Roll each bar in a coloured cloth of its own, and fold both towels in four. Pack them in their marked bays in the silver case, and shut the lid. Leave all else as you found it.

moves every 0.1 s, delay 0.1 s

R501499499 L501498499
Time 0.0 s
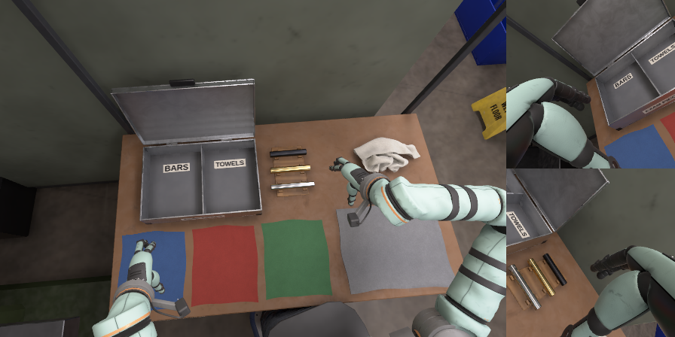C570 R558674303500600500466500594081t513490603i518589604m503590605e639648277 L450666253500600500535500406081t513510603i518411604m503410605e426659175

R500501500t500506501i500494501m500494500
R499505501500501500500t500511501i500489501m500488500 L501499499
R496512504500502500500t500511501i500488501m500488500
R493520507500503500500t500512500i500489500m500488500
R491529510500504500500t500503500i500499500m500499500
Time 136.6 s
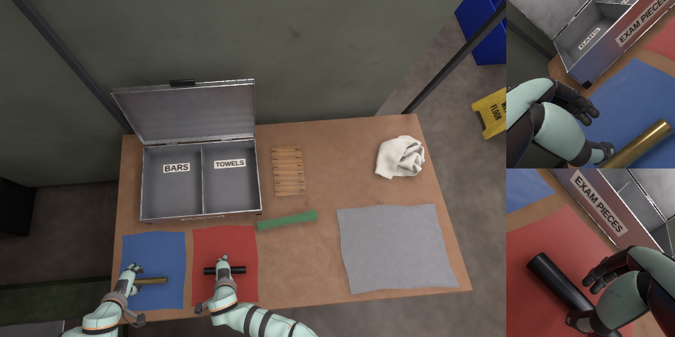C570 R479752252500600500491500600033t513517605i517562605m503562605e544677201 L417736246507600503509503400033t512483605i518438606m504438606e356705177

R500489499
R500492499
R500495499
hold
hold
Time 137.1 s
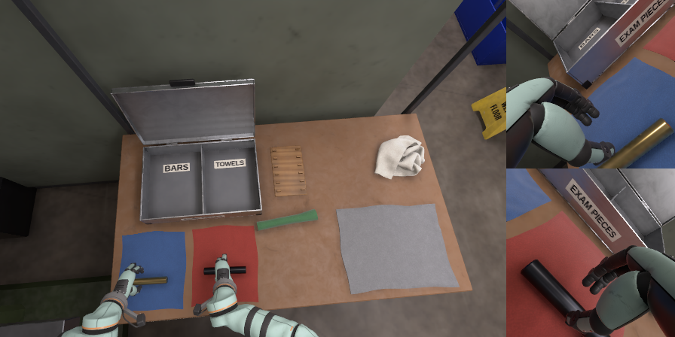C570 R479748253500600500490500600033t513517605i517562605m503562605e545674201 L417736246507600503509503400033t512483605i518438606m504438606e356705177

hold
B500496500
B500484501
R503498499 B500469502
B499457502
B499451502
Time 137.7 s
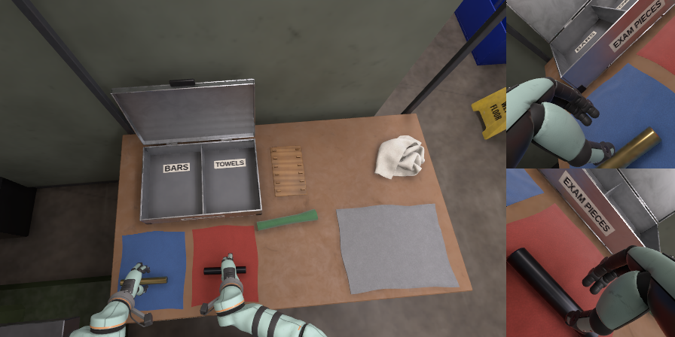C570 R487748253501600501490500600033t513517605i517562605m503562605e552674202 L424737246507600503510503400033t512483605i518438606m504438606e363705178

B499452502
B500460502
B500473501
hold
hold
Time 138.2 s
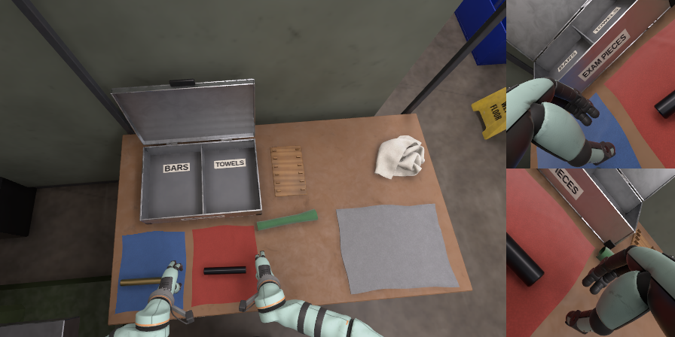C570 R509748255499600500490500599033t513517605i517562605m503562605e573674204 L447736248506600503510503401033t512483605i518438606m504438606e384705178

R495497498500500499500
hold
hold
hold
hold
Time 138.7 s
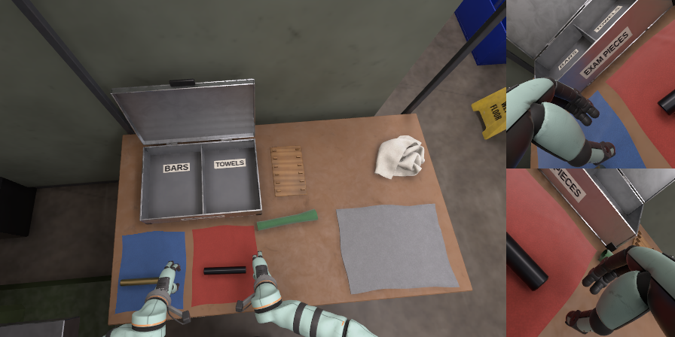C570 R508748255500600500490500599033t513517605i517562605m503562605e573674204 L445736247507600503510503401033t512483605i518438606m504438606e385705179

hold
Li500501500m500501500
R498498496500499500500m500501500 L501500497500501500500t500501500i500499500m500499500
R498498493500498500500 L505502495500502501500
R496498489500496500500 L510505492499504502500i500499500
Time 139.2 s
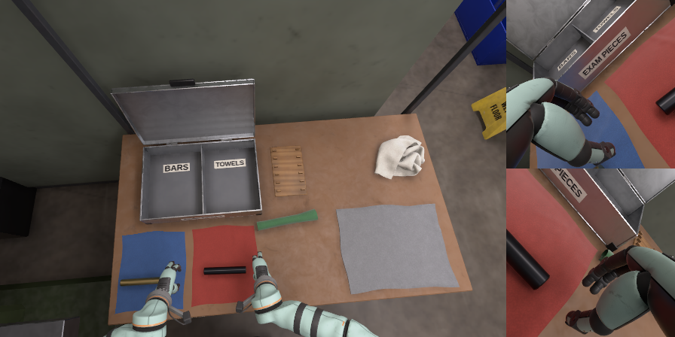C570 R507748254500600500489500599033t513516605i517562605m503562605e574674204 L445737247506600503509503400033t512483605i518438606m504438606e385705178

R494499484500494500500 L514507489499506502500
R491499480500493500500 L517510487499508503500
R489498477500492500500 L519512485499509503500
R489499477500491500500 L519512484499509502500
R488502479499491500500 L519513485499509502500
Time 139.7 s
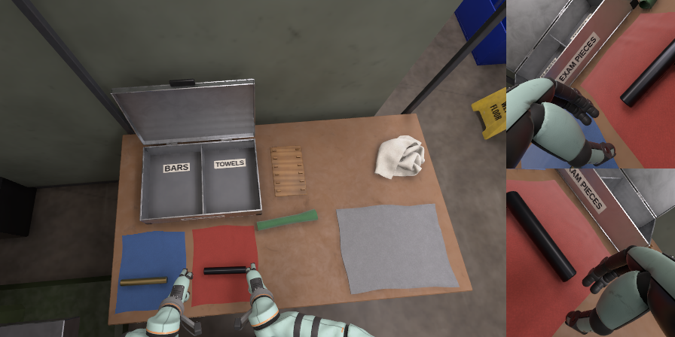C570 R502748244500600501476500597034t513516605i517562605m503563605e575674203 L454743240502600501495501400034t512484605i518437606m503437606e387708179

R487504481499492500500 L519514486499508501500
R487506484499494500500 L518515487499508500500
R490507489499496500500 L512513490499506500500
R494507493500497500500 L507510494500503500500
R498507496 L503508497
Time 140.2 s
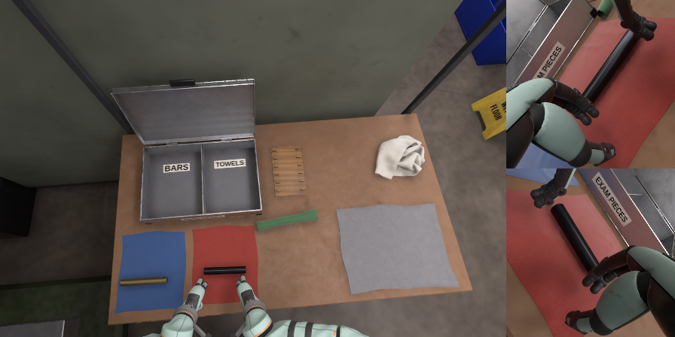C570 R497751237501600499465501594034t513516605i517562605m503563605e572677204 L462751235500600499482499402034t512484605i518437606m503437606e391714179

R500507498 L501507498
R500507499 L500507499
R500506499 L500507499
R500505499 L500506499
R500505499 L500504499
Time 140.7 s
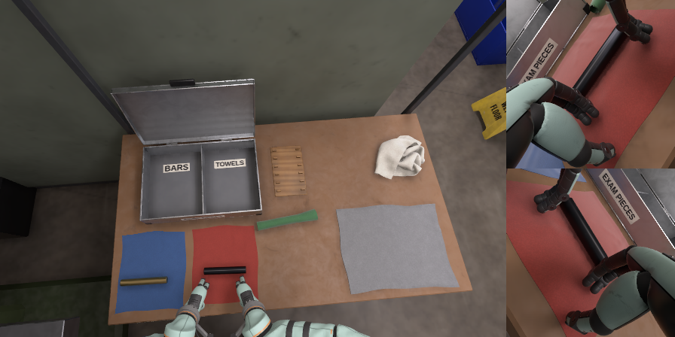C570 R496756236501600499464501593034t513516605i517562605m503563605e572680205 L463756234500600499482499402034t512484605i518437606m503437606e392717178

R500503499e498501501 L500503499
R501501499e498499501
L500502499
Ri501500500
Rt500499500
hold
Rt500503500i500497500m500498500 Lt500497500i500504500m500503500
Rt500505500i500495500m500495500 Lt500494500i500506500m500505500
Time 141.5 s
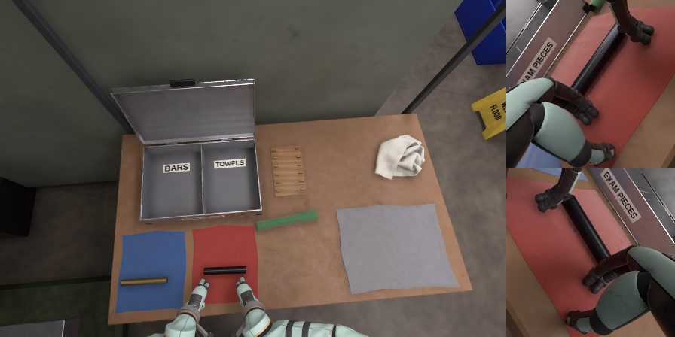C570 R496757236500600500464500593034t513517605i518563605m503563605e571681205 L463757234500600500482500402034t512484605i517437606m503437605e392718178

Lm500505500
R500501499t500505500i500494500m500495500 Lt500495500i500506500m500505500
R500501499t500504500i500494500m500495500 L500502498t500495500i500507500m500505500
Rt500504500i500494500 Lt500495500m500505500
Rt500504500i500493499m500495500 Li500502499m500505500
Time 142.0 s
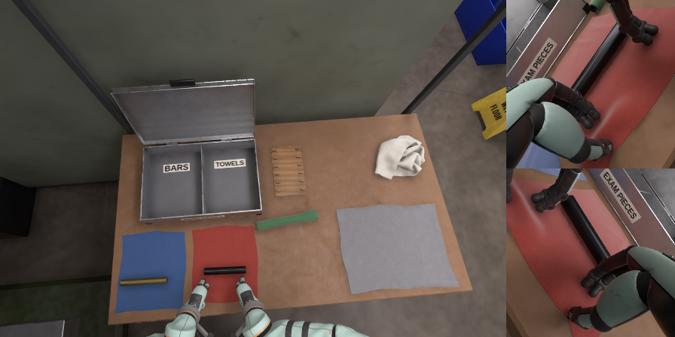C570 R496757236500600500464500593024t513522605i518560606m503557605e571681205 L463757234500600500482500402023t512478605i517441606m503444605e392718178

Rt500504500i500492499m500495500 Lt500495500i500501499m500505500
Rt500504500i500492499m500495500 Lt500495500m500505500
Rt500504500m500495500 Lt500495500m500506500
Rt500505500i500494500m500495500 Lt500494500m500506500
Rt500505500i500494500m500495500 Lt500494500m500506500
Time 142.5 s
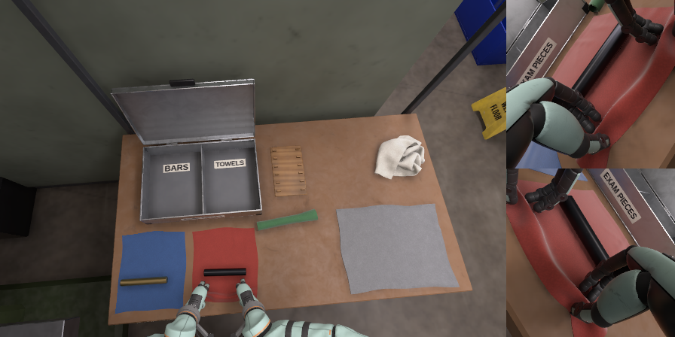C570 R496757236500600500464500593012t513527605i518553606m503550605e571681205 L463757234500600500482500402013t512472605i518443605m504450606e392718178

Rt500505500i500499500m500495500 Lt501494500m500506500
Rt500505500m500495500 Lt501494500m500506500
Rt500505500m500495500 Lt501494499m500506499
Rt500506500m500495500 Lt500493499m500500499
Rt500506499m500495499 Lt500494499i500502500m500503499
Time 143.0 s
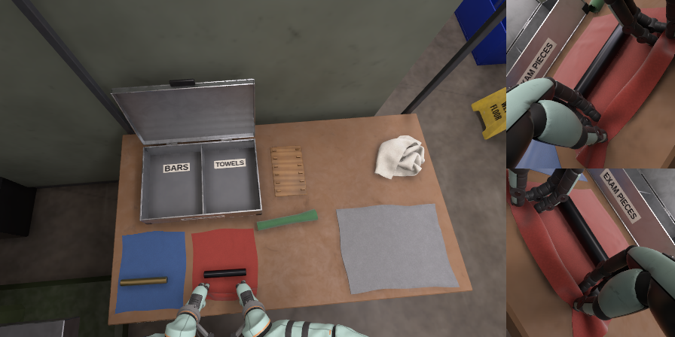C570 R496757236500600500464500593002t513533605i518553606m503543606e571681205 L463757234500600500481500402003t512466605i518443605m504457606e392717178

Rt500507499i499497499m500498499 Lt501491497i500505499m500504498
Rt500508497i499494498m501496498 Lt501489495i500507498m500506497
Rt500512496i499492498m501495498 Lt501489495
Rt500513495i500491497m501493497
Ri500493498
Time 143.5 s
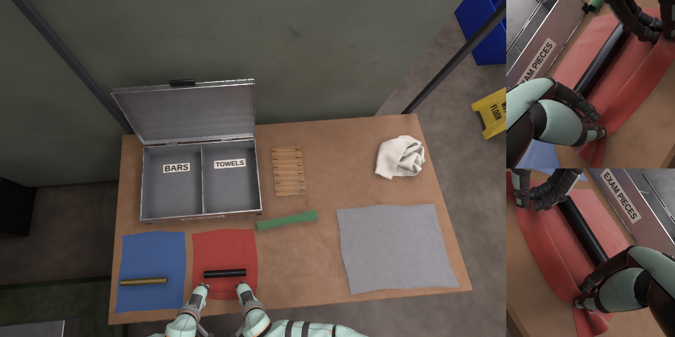C570 R496757236500600500464500593000t514536605i517549605m504542606e571680205 L463757234500600500481500402000t514462604i518449604m503457605e392718178

R500501499 Lt500491497
hold
L500501499
R500501499
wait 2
R500501499 L500502499
hold
R499501499
hold
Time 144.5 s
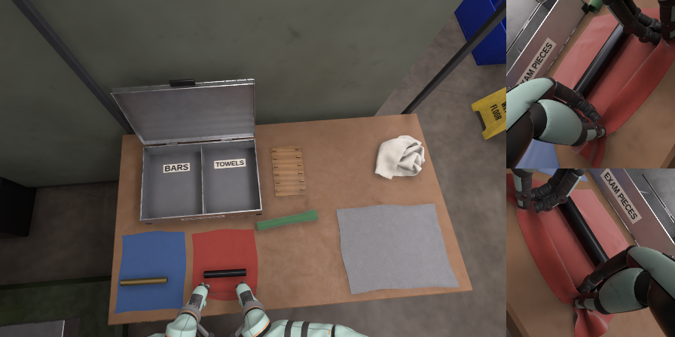C570 R496757236501600500464500593000t514536605i518547605m504542606e571680205 L464757234500600500482500402000t514462604i518449604m503457605e392718178

L501502499
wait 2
Lm501505499
R499501499
L501502499
hold
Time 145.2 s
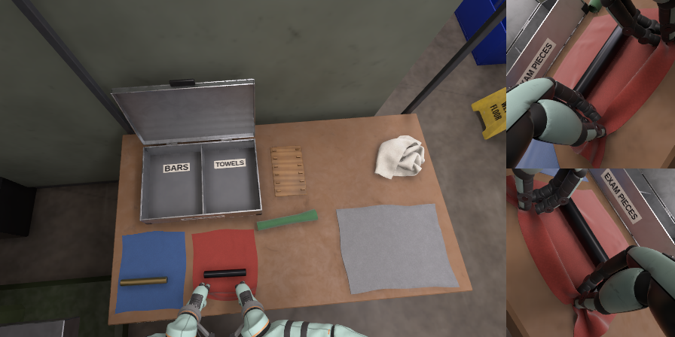C570 R495757236501600500464501593000t514536605i518547605m504542606e570681205 L464757234500600500482500402000t514462604i518449604m503457605e393718178

hold
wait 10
R500500500 L500500499
R500499500 L500499499
R500495501 L500496500
R501491502 L499492501
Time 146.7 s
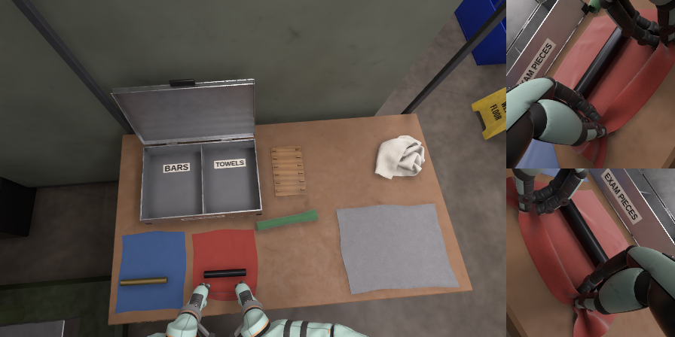C570 R495757236501600499464501593000t514536605i518547605m504542606e570680205 L464757234500600499482499402000t514462604i518449604m503458606e393718178

R501489503 L499488502
R501487503 L499486503
R501487504 L499487504
R500488506501500501500 L499488505501500500500
R499489507 L499489507
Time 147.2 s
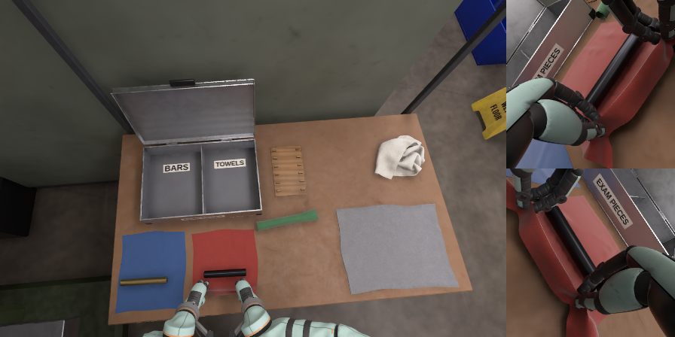C570 R495751239500600500464500593000t514536605i518547605m504541606e571677205 L463751237500600500482500402000t515461604i518448604m503458606e392715180

R499490507500500500500 L499490508
R499490508 L499490508499500500500
R499491509499500499500 L500491509
R499493510497500498500 L500493511497500500500
R499495512496500498500 L499494512495500501500
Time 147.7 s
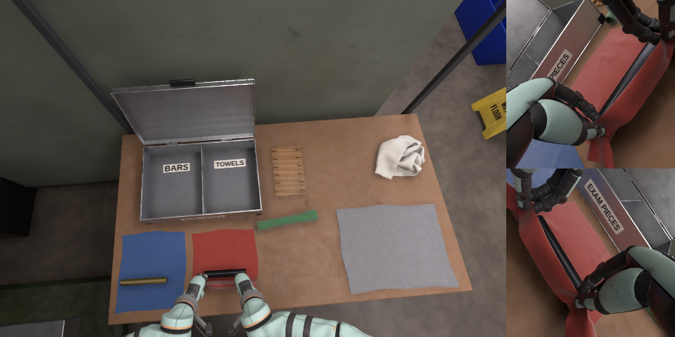C570 R495746243500600499464501593000t514536605i518547605m504541606e571674205 L463747241500600499482499402000t515461604i518448604m503458606e394711182

R499496512495500498500 L499495512495500501500
R499497512495500498500e488496503 L499497512495500501500
R499499512494500498500 L499499512494500501500
R498500512494500498500 L499500511494500502500
R499502512494500498500 L499502511494500502500
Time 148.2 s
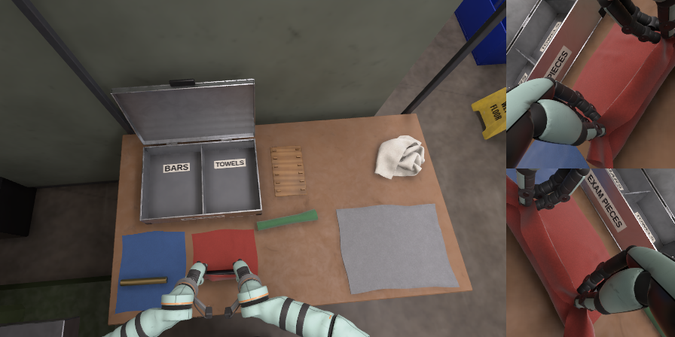C570 R494745251505599487464513592000t514536605i518547605m504541606e565671206 L462745249498599487482487403000t515461604i518448604m503458606e399707187

R499503511494500497500 L499504511494500501500
R499505510494500497500 L499505511493500501500
R499506510494500498500 L499506510493500502500
R499507509495500498500 L500507509495500501500
R499507508497500499500 L500507508497500500500
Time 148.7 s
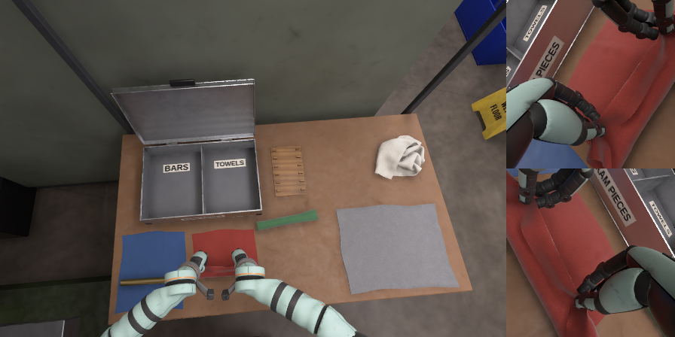C570 R494749257510596475465527590000t514536605i518547605m504541606e558675208 L462749255495596473482473405000t515461604i518448604m503458606e407705191

R499507507501500500500 L499506507501500500500
R500507506505500501500 L499506506505500500500
R500507505506500502500 L499506505507500499500
R500506504506500503500 L499506504507500499500
R500503502505500502500 L499504502506500499500
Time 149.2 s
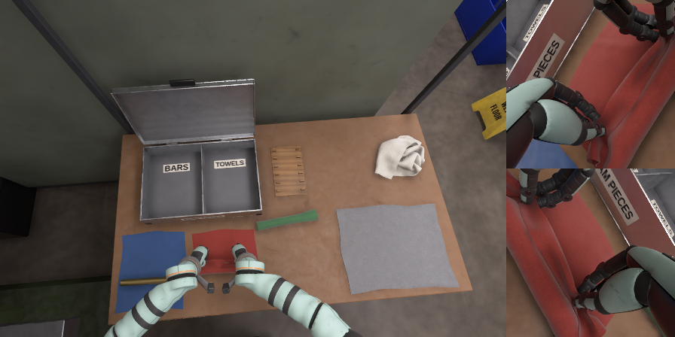C570 R493754262508598479464522591000t514536605i518547605m504541606e555680209 L461753260496598478482478404000t515461604i518448604m503458606e409707191

R500501501504500501500 L500502500504500499500
hold
L500499499
R501499498
hold
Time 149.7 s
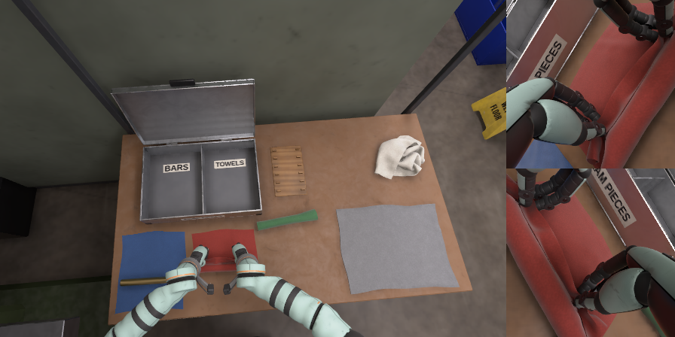C570 R493755263507598484464517592000t514536605i518547605m504541606e556681208 L461755261497599483481483403000t515461604i518448604m503458606e408709190

hold
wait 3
R500498500t500511497i499496499m500496498 L500498500t499494497i500502500m500503498
R500498501t499502499i499500500m500502499 Lt499502499i500500501m500498499
R500498501t499492499i500505500m500511500 L500498500t498511501i500498501m500490500
Rt499488499i500507500m500512500 L500498501t498515501i500498501m500488500
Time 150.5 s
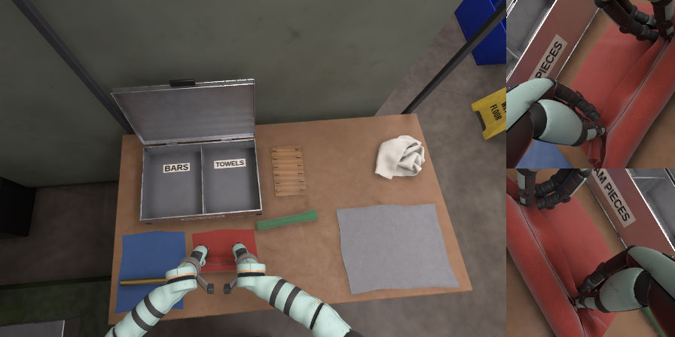C570 R493755263507598484464517592000t514536605i517548605m504542606e556681208 L461755261497598483481483403000t515461604i518448605m503458605e408708190

R499499500t499486499i500507500m500512499 L500498501t498515501i500498500m500489500
R499499501t500492500i500504501m500506500 L500498501t499508500
Rt500496500 L500498501m500498500
R500498500t500498500
hold
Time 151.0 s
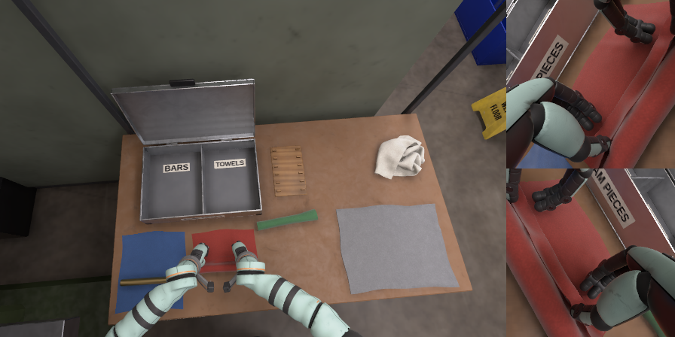C570 R493755264507598484464517592018t513524604i517555606m504555605e555681209 L461755262497598483481483403018t513476604i518446605m503445605e409708190

Rt500499500 L500498499
hold
Rt500500501
L500498499
hold
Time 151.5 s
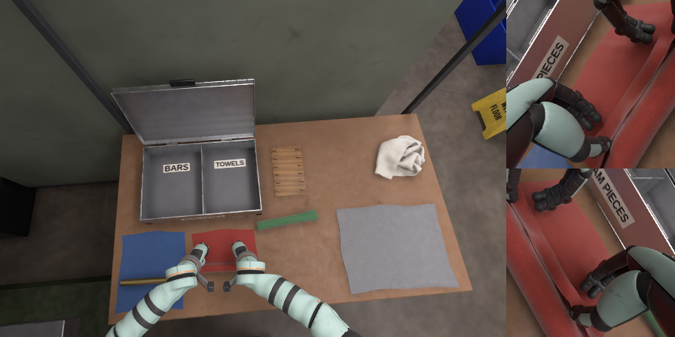C570 R493755264507598484464517592019t513523604i518555606m504555606e555681209 L461755262497598483481483403018t513476604i518446605m503445605e409708190

hold
hold
R500497500t500499500i500501500m500501500 L500497499t500503500i500497500m500497500
R500496501501500501500t500492499i500507499m500507499 L500496501501500500500t500509500i500491500m500492500
R500495502502500501500t500489499i500511499m500510499 L500495503t500513500i500487500m500487500
R500493503502500501500i500509500m500509500e496498501 L500493504502500499500
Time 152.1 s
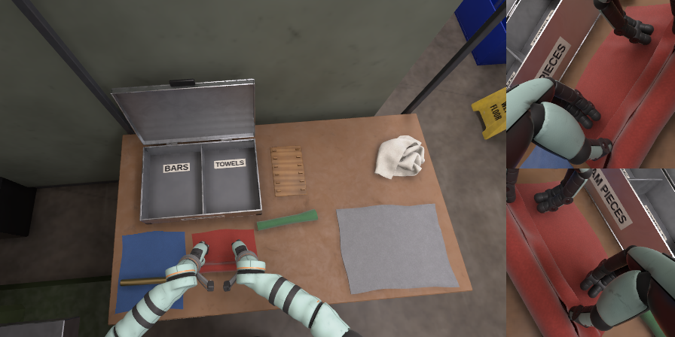C570 R493754265506599484464517592021t513522605i518556606m504557605e555681209 L461754263497599484481483403023t512479604i518443605m503442605e410708191

R500489504502500501500 L499489503503500499500
R500485503503499501500t500498500 L498485502503500500500
R501482501503498501500 L498483500503500500500
R504482499503497501500 L500482497503500499500
R512486497504492502500 L503486491504498498500
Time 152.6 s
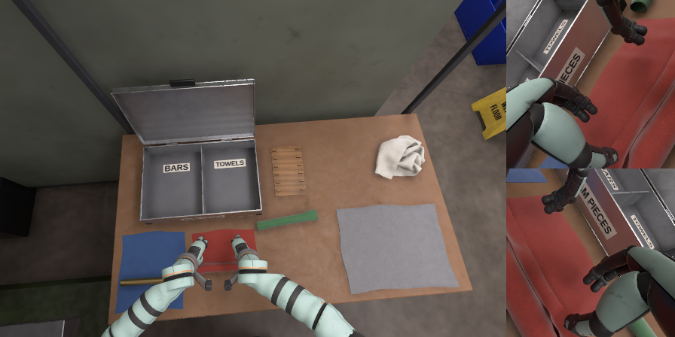C570 R493747267504599490462511592040t513513604i518565606m504565605e557678208 L461747265498599489481489402044t512489604i518432605m503432605e408706191

R520491496504488503500 L506491485506496498500
R525495495504485504500 L508495480506495497500
R527496494505484504500 L508496479506495497500
R528497494505484504500 L508497478507495497500
R527497495505484504500 L508496478507495497500e491506494
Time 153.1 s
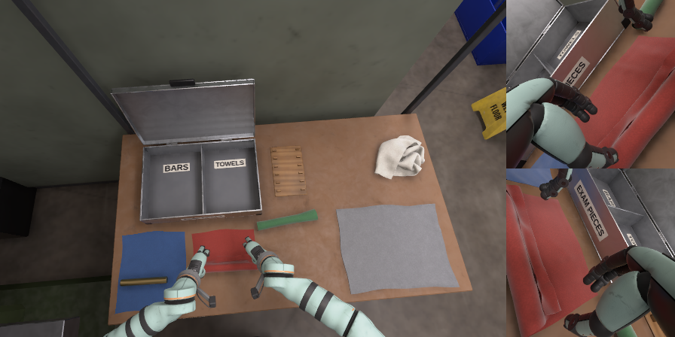C570 R505744266500600499439500580040t513513604i518565606m504565605e573677204 L464744257503600501489501401045t512489604i518432605m503432605e402708188

R526497494505484504500 L509497479506496496500
R526497494504484504500 L509498480506496496500
R524498494503484504500 L510499482507495497500
R521499494502483504500 L511501484507495497500
R519499494502483505500 L511502486507495497500
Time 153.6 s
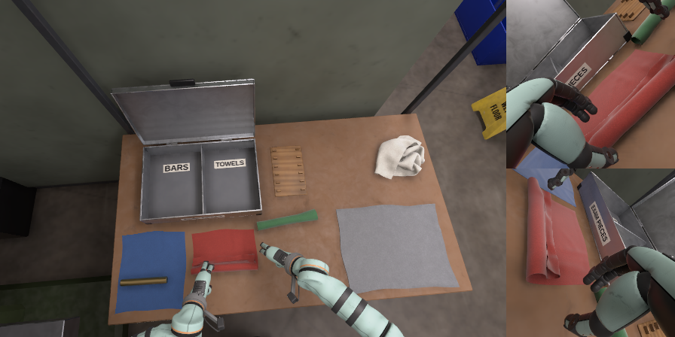C570 R517743264492600506420490560040t513513604i518565606m504565605e589683196 L469743247509599513498514401045t512489604i518432605m503432605e399713184

R519499494502483505500 L511503486507495497500
R519499494502483505500 L512502485508495497500
R518499494502484505500 L511502486508496497500
R516499494502485504500 L510502487507496497500
R513499495502487503500 L509501489506496498500
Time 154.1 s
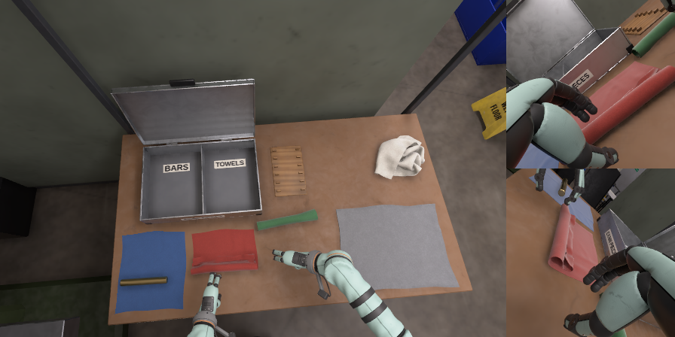C570 R528743261481598505407480531040t513513604i518565606m504565605e594693191 L476745240513595528508528404045t512489604i518432605m503432605e402722181

R509499496501491502500 L505500492504498498500
R505499497501495501500 L503499495502499499500
hold
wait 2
R499498499
hold
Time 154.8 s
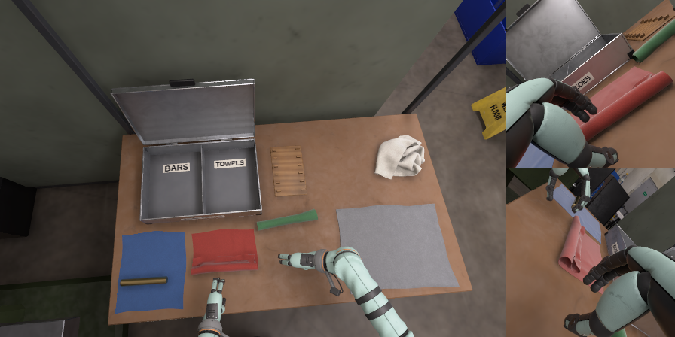C570 R533743260476597505404476516040t513513604i518565606m504565605e595696190 L479746237514593535513533407045t512489604i518432605m503432605e405726179

L498499499
hold
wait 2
Lt513514500i500490500m500486500
Lt512516500i500488500m500483500
Lt512521498i501483498m501483500
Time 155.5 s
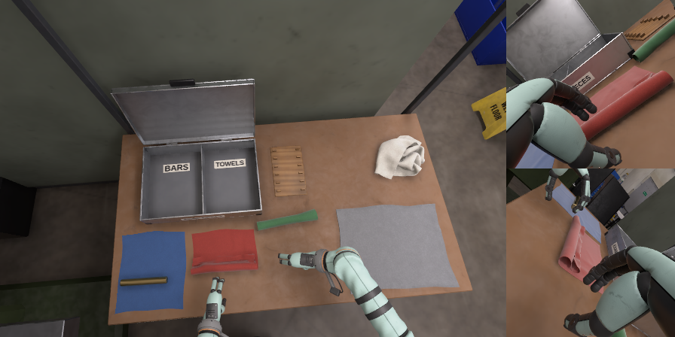C570 R533743260476597504404476517040t513513604i518565606m504565605e595696190 L479746237514593535513533407049t514491605i518431605m503429606e405726179

Lt512520494i502483497m501483498
Lt512519491i502483495m501483496
Lt513514491i502484494m500483495
Lt513508492i502484492m500483493
Lt511503495i501485492m500484492
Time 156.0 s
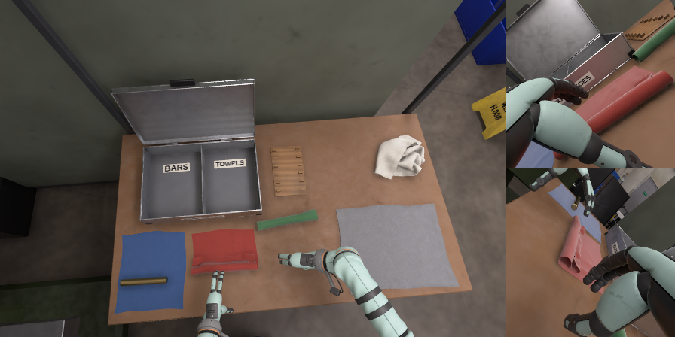C570 R533743260476597504404476517040t513513604i518565606m504565605e595696190 L479746237514593535513533407081t537522596i520402600m504399602e405726179

Lt511501495i501487491m500486492
Lt510500496i501490492m500490494
Lt511499495i501493493m500493496
Lt510499495i501493492m500495497
L499499499t511498495i501494493m500496498
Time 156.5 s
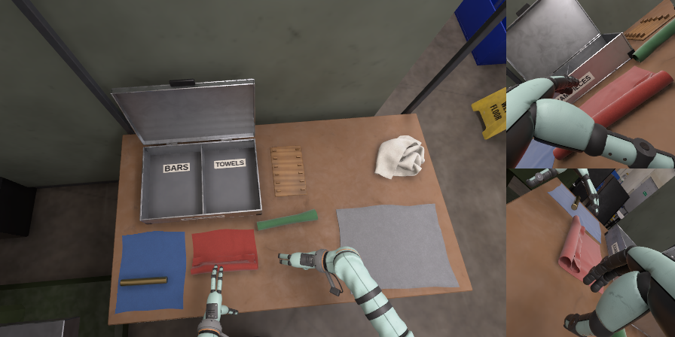C570 R533743260476597504404476517040t513513604i518565606m504565605e595696190 L479746237514593535513533407081t552524590i522386588m504381593e405726179

Lt508499496m500496498
L499500500501500499500t508499495m500496497
L500501500t511499492i500499499m500496497
L500502500502499500500t511499491m500496496
L501503501503499500500t510498492
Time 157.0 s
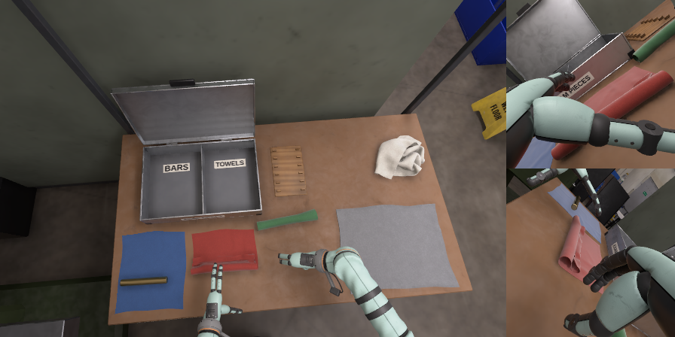C570 R533743260476597504404476517040t513513604i518565606m504565605e595696190 L479747238514592536513534407081t569519582i523380581m504374588e405727178

L501503501502500499500t510499490m500498498e500498501
L501503501502500498500t510497490e499497501
L501504501503500499500t510497489
L501504501503499499500t509497488
L501504501502499499500t508497489
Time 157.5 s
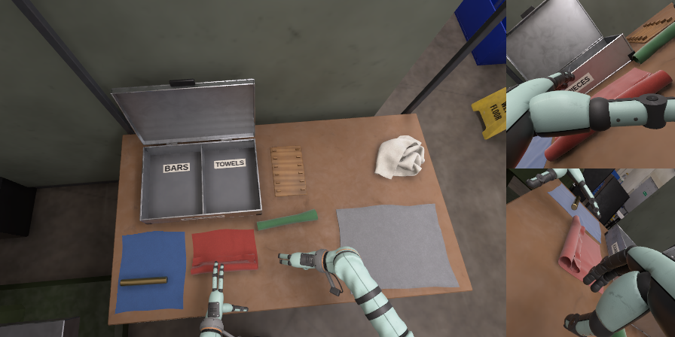C570 R533743260476597504404476517040t513513604i518565606m504565605e595696190 L480749239515590541514539409081t584514568i523380581m504372585e405727178

L501504501502500499500t507496489
L501504502502500499500t506496491
L501504502503500499500t506495490
L501504501503500499500t505496491
L501503500502499499500t505495490
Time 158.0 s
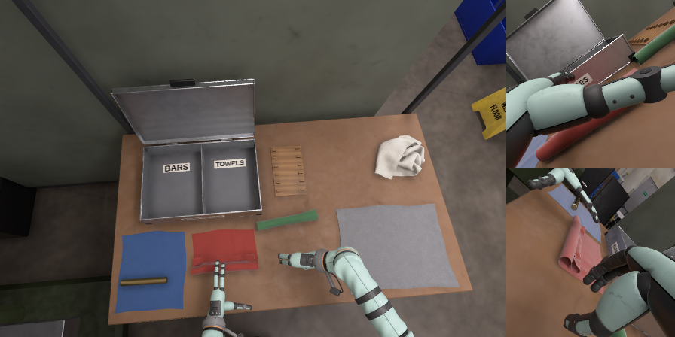C570 R533743260476597504404476517040t513513604i518565606m504565605e595696190 L481752241516588545516542411081t595508552i523380581m504372585e406728178

L500503500t504495489
L500502500501500500500t504495488
Lt503495489
hold
Lt502496492
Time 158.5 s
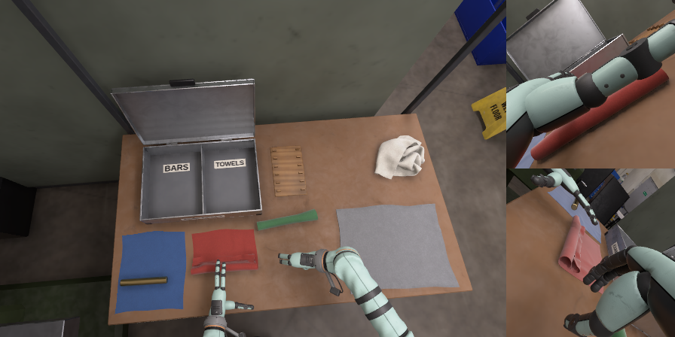C570 R533743260476597504404476517040t513513604i518565606m504565605e595696190 L482754241517587546516544412081t601501537i523380581m504372585e407729177

Lt502497493
hold
L499499499
L499500499
L499503499
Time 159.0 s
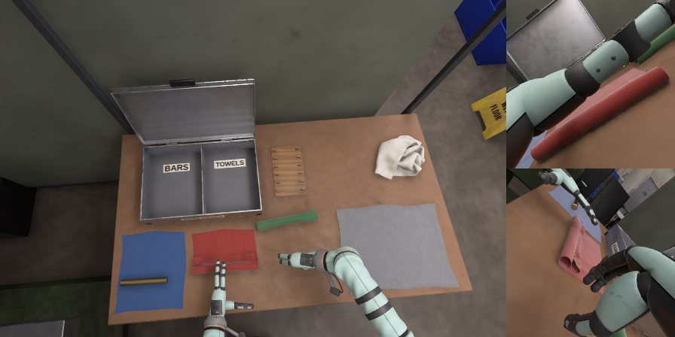C570 R533743260476597504404476517040t513513604i518565606m504565605e595696190 L482754241517587546516544412081t604494530i523380581m504372585e407729177

L499506499
L499509499
L500513499e501501500
L500515499e501501500
L499513499e501502499
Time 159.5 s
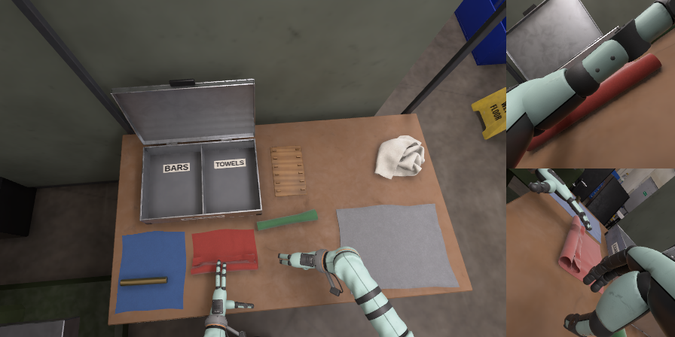C570 R533743260476597504404476517040t513513604i518565606m504565605e595696190 L482760242516587546516544412081t603495529i523380581m504372585e407730176

L499512499e501502498
L499509499t500502499e502502499
L499506499e501501499
L499505501e502500501
L499503503
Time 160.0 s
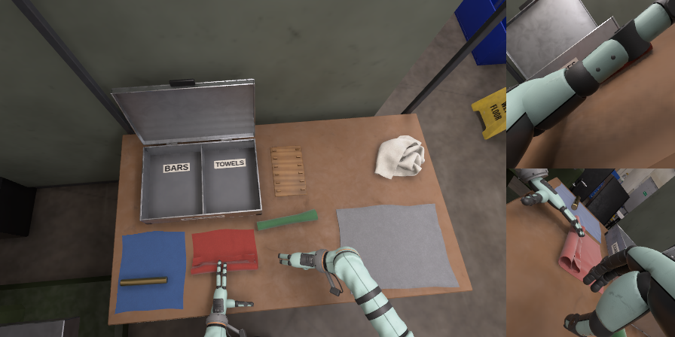C570 R533743260476597505404476517040t513513604i518565606m504565605e595696190 L481766242516587546516544412081t604493530i523380581m504371585e408732175

L499502507
L499501510m499502503
L499501511500500499500m498504506
L498501511m498505507
L498501510m498507508
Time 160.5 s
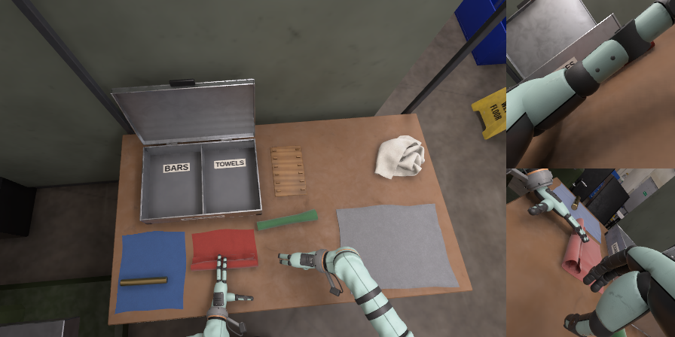C570 R533743260476597505404476517040t513513604i518565606m504565605e595696190 L481767247517586547517545412081t603495529i523379581m504369583e409730177

L498502510m498510511
L498503511m498509509e504493507
L498503512
L498503511m499504504
L498503509m499501501
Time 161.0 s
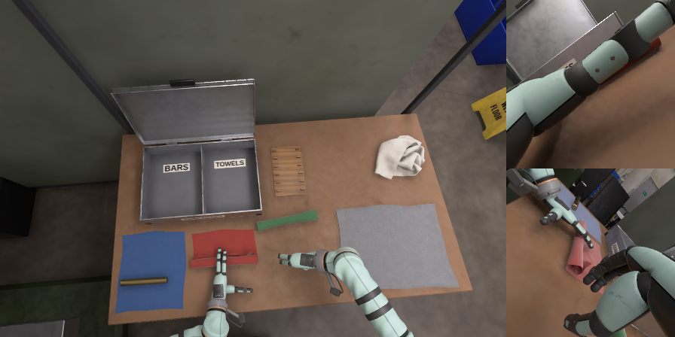C570 R533743259476597505404476517040t513513604i518565606m504565605e594696190 L481767253516586548516546413081t603495529i523379581m503374589e410728180

L499503506m500498498
L499502503m500497496
L499502501m501497497
hold
Lm500502503
